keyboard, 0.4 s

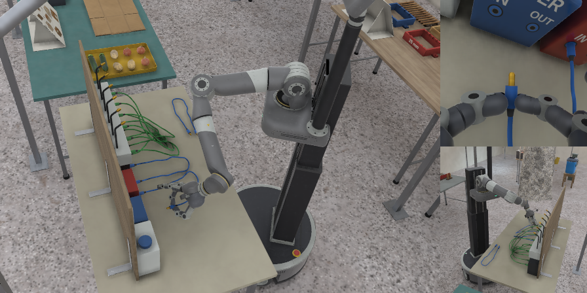R -61 1583 1100, -69 73 2, -40 -40 82, 7, tips 0 -19 158, 30 95 176, 0 11 161, -30 94 176. Base. Camera 2454, 7 73 68, 100 -9 0

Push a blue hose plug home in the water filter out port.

> a37 f4 w1 i13 e5 j3 x7
